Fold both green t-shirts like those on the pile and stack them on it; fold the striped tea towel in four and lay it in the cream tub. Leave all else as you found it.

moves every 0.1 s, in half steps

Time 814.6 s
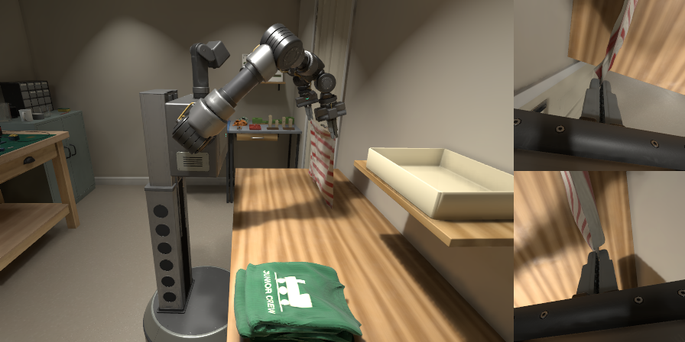C519 R579561529528596501596472505003e518481481 L574561633528596502404529495002e500490661

R456530498500500504500 L458528498500500504500
R456528498500500504500 L458528498500500504500
R458528496500500506500 L456528498500500504500
R458530496 L456530498500500504500
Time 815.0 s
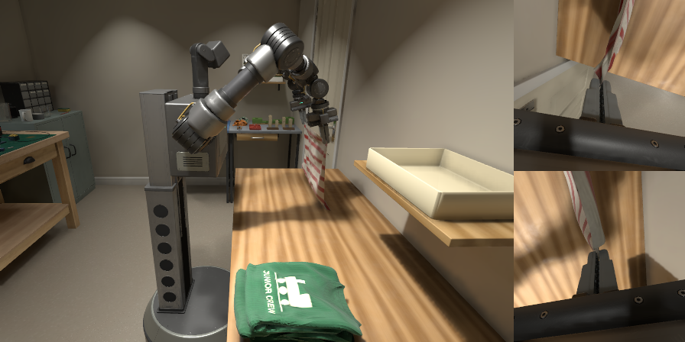C519 R571566529526597501596474505003e519481478 L566566633526596502404526495002e497493666

R458530498500500504500 L458530498498500504500
R458530498500500506500 L460532498498500506500
R458530498500500508500 L460532498498500508500e489508513
R458532498500500508500 L458532498498500508500
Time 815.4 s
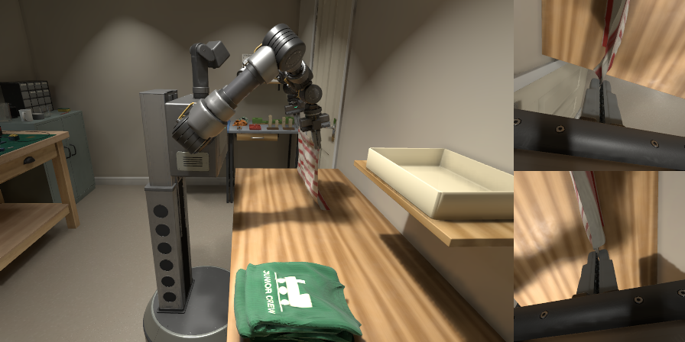C519 R564571528523597501597477505003e520482475 L559571633523597501403523494002e495495670

R460534496500500508500 L458532496498500508500
R460534496499500510500 L458532496497500510500
R460532498499500510500 L460534498497502510500
R460534498499500510500 L462534498497502510500
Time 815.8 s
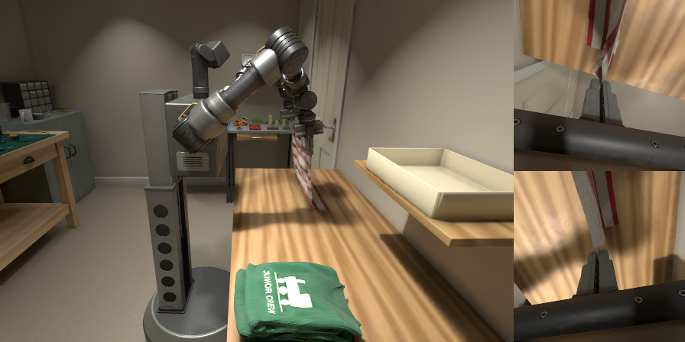C519 R556578528517599501598483505003e522484474 L551578632517599499402517495002e494498672

R460534498500500508500 L462534498498500508500
R460534498499500510500e508510500 L460534498497500510500
R460534496499500510500 L460534498497500510500
R460534496499500510500 L460534498497500510500
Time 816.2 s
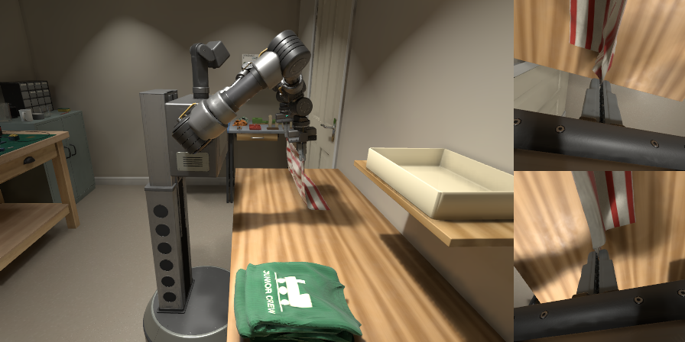C519 R549585527511599500599489505003e523486474 L543585632511599497401511494002e493501675

R460536498499500510500 L460534496497500510500
R460536498499500512500 L460534496497500512500
R460536498499500512500 L460534496495500512500e503534516
R460534496499500514500 L460536498495500514500e503536518
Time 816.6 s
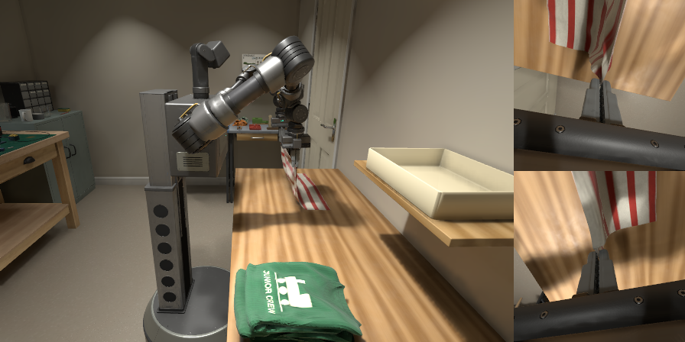C519 R542591527505600500600495505003e526490473 L537591631505600496400505494002e493506678

R460534498499500514500 L460536498495500514500
R460534498499500514500 L460534498495500514500
R460536498499500514500 L460534496495500514500
R462534496499500514500 L462534498495500514500
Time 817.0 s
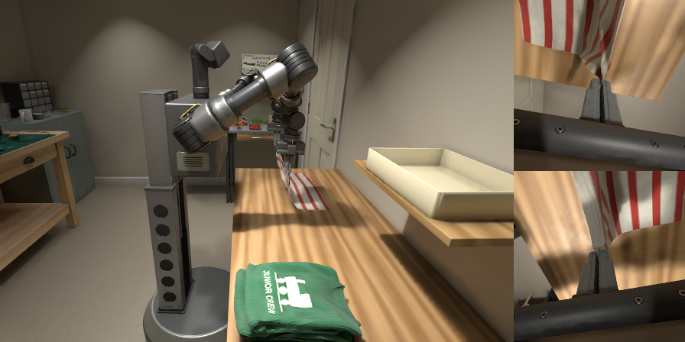C519 R534598526495600499600505505003e530495473 L529598631495600492400495494002e493511680

R460536498499500514500 L460536498495500514500
R460536498499500514500 L460534498497500514500
R460534498499500514500 L460534498497500514500
R460534496499500516500 L460532498497500516500e505534510
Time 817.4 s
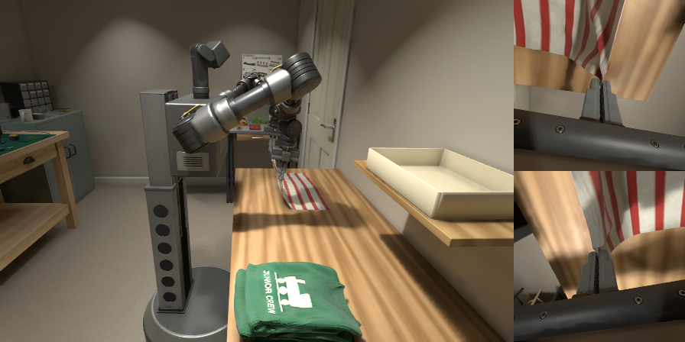C519 R526605526486599499599514505003e533500474 L521605630487599490401486494002e494515682

R460534496499500516500 L458534498495500516500
R462532498499500516500 L462532498497500516500
R474520499 L474522499
hold
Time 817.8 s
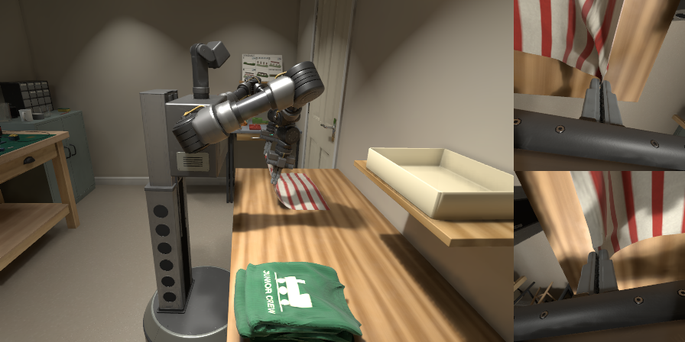C519 R521610526478597498597522505003e536506474 L515610630479597488403478495002e495521683

hold
hold
R500500500
hold
R502502500 L504502500
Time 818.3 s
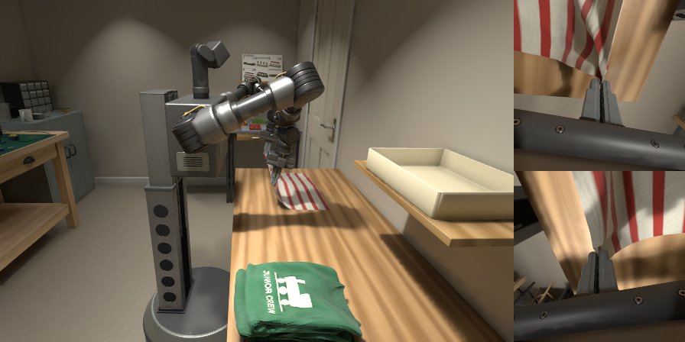C519 R520610526478597499597522505003e536506474 L515610630479597488403478495002e494521684

R514508499500500502500 L516506499500500502500
R530514500e504508504 L530514498500500504500
R542518500500500504500 L540518498502502504500
R544518500 L542520498502502504500
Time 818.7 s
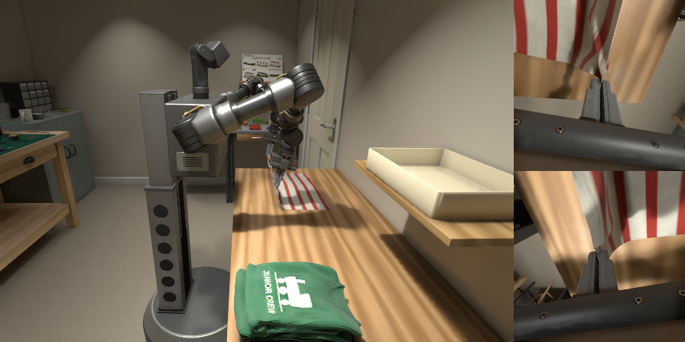C519 R525612526476597498597524505003e537508475 L519612630477597489403476495002e499521681

R542518500500500504500 L542518498
R540518498 L540516498502500502500
R542518498500500502500 L540518498502500502500
R542518498 L542518498502500502500
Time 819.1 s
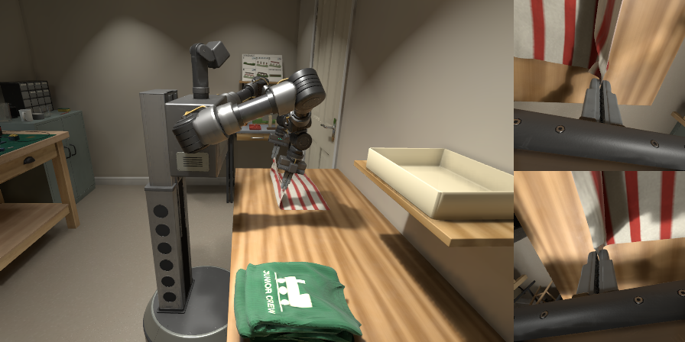C519 R533616526474597498597526505003e539511476 L527615630475596490404474495002e506522676

R544518498502500502500 L542518498502500502500e535518478
R542518500 L542518498e531518482
R542518500 L542518500502502500500
R542518498 L542518498502502500500
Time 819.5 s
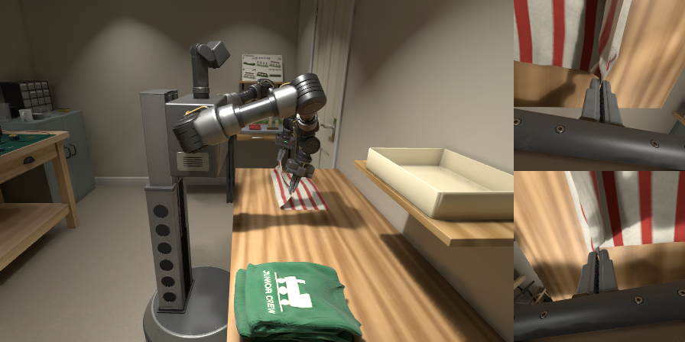C519 R541619526473596499596527505003e540515477 L535619629474596491404473495002e512525672

R542518498500500500500 L542518498504502502500
R542518496 L542518498
R542518498 L544518498
R544516498 L542516498502500500500
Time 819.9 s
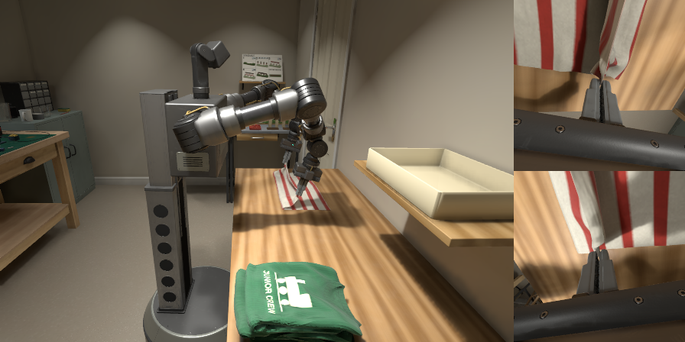C519 R549622525473596499596527505003e541518480 L543622629472596493404472495002e519526667

R544516500e507530516 L542516498
R542516500e507530516 L542516500504500498500
R542518498e507532518 L544518500
R544516498500500500500e505528520 L544516498
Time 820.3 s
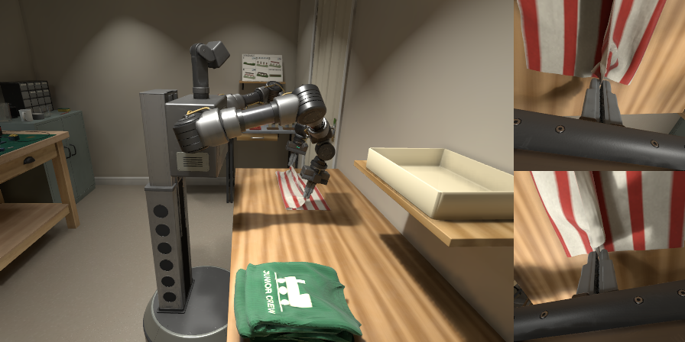C519 R557625525473596499596527505003e542523483 L552625629473596495404472495002e524528661

R544518498e507538520 L544516498502502500500
R544516500e507544520 L542518498
R542518500e505542524 L544518498504502500500
R542520498e503540526 L542520500
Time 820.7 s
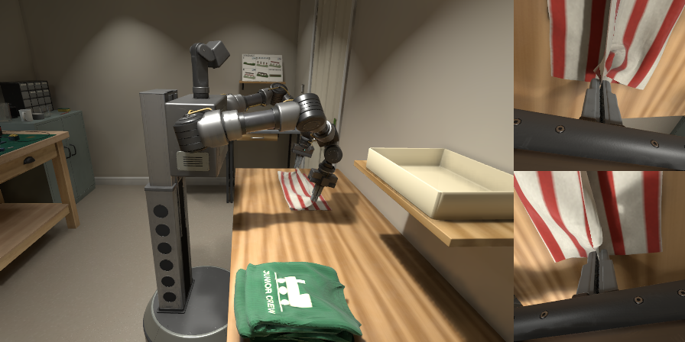C519 R565629525472596499596528505003e543531486 L560629629472596496404472495002e530530654

R542522498500500498500e500534528 L542520500504500498500
R540522500e500540530 L540522500
R540524500498500496500e500546534 L538524500502500496500
R538524500e496548540 L536524500e517530477
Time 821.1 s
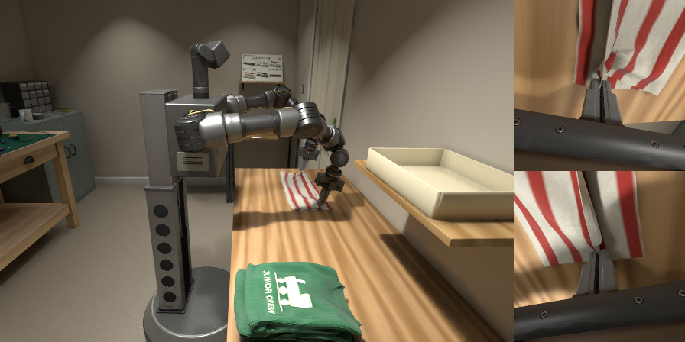C519 R573633525473596499596527505003e543538492 L567633629473596498404473495002e535534647

R526518499e496534528 L524516501e513528487
hold
L502500500
R498498500
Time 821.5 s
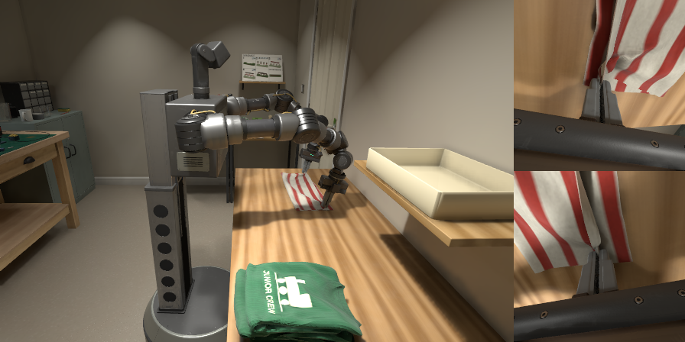C519 R576635525474597498596526505003e543543496 L571635629474596498404474495002e536537645

hold
hold
hold
R498498500
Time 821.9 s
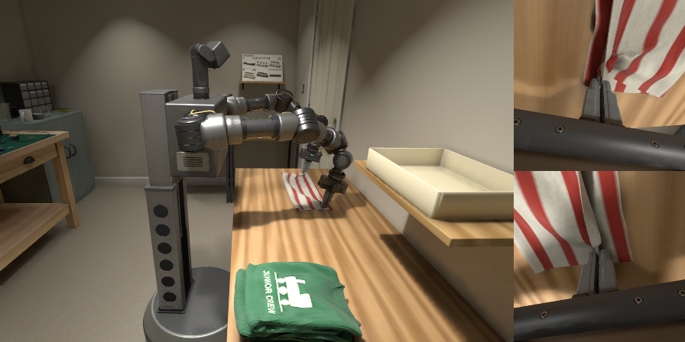C519 R576635525474597498596526505003e543543496 L571635629474597498404474495002e536537645

hold
hold
hold
R502500500 L500494500498500502500
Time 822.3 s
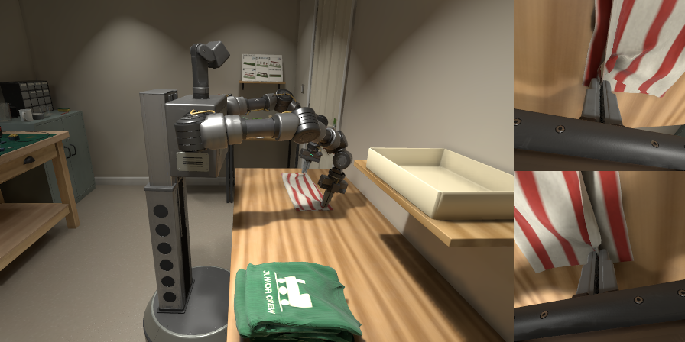C519 R576635525474597498597526505003e543542496 L570635629474597498404474495002e536537645

R504500500 L500486500496500506500
R504500500 L500480500494498508500
R504500498502500498500 L500480498492498508500
R506500498 L498482500492498508500
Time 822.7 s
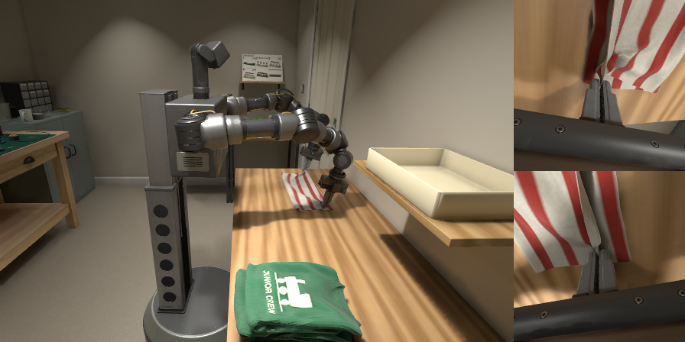C519 R577635525475597499597525505003e542543496 L571632629470595493405470495002e537537644

R506500498 L498482500494498508500
R506500500 L500482500494498508500
R504500500500500498500 L500484498494498508500
L500488500
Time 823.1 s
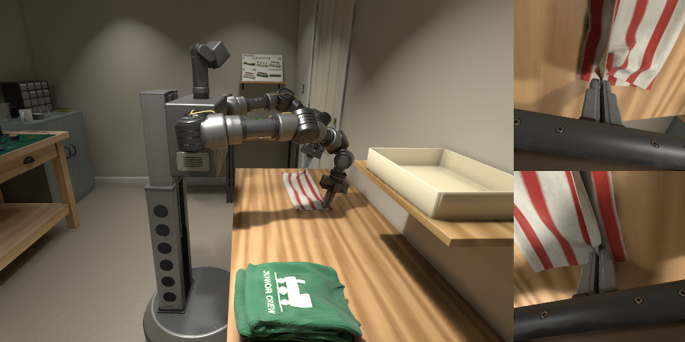C519 R578635525475597499597525505003e543543496 L571629629466593489406466495002e537536642

R502500498 L498494500498498504500
hold
R500500500
hold
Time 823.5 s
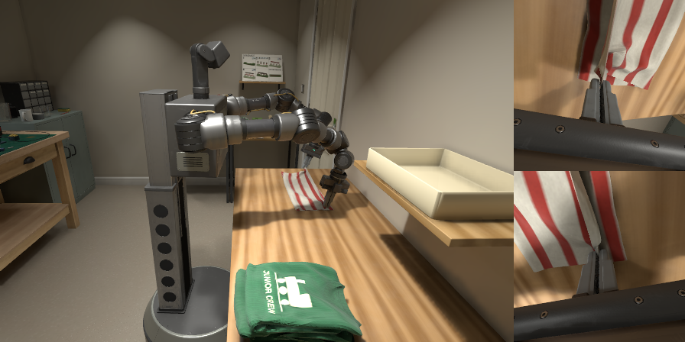C519 R578635525476597499597524505003e543543496 L570628629465593488407464495002e538536641

hold
hold
L498498498
hold
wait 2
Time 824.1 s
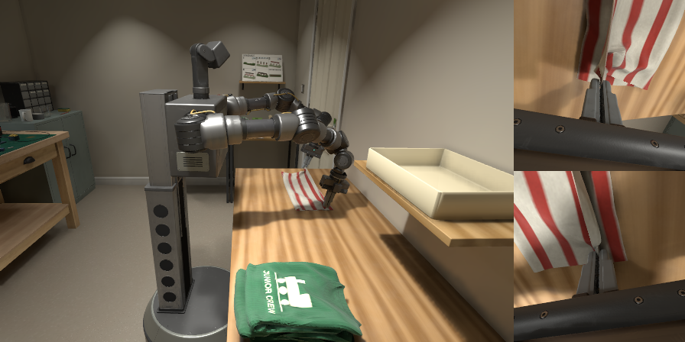C519 R578635525476597499597524505003e543543496 L570628629465593488407464495002e538536641

L492500500
L484498501
L478498501
L478498501498500502500
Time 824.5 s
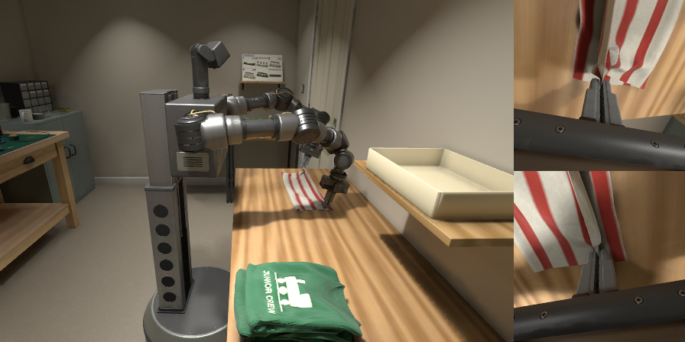C519 R578635525476597499597524505003e543543496 L568628629465593488407464495002e536535644

L480500501498500504500
L482500499
L482504499500500504500
L480506497500500504500
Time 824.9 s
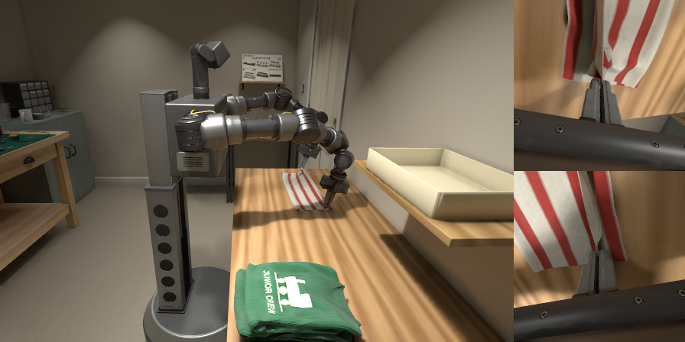C519 R578635525476597499597524505003e543543496 L564628629463592487408462495002e535535647

L480510499500500506500
L482512497
hold
hold
